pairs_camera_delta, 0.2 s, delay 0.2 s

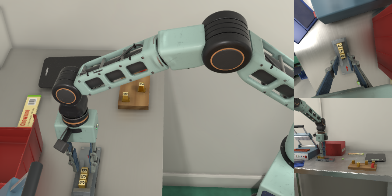R -169 178 1083, 0 73 68, -100 -3 4, 33. Camera 1829, -1 -73 -68

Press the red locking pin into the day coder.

position x=+30 y=-76 z=+46 rotation rx=+0.0 ry=+0.1 rz=+0.0
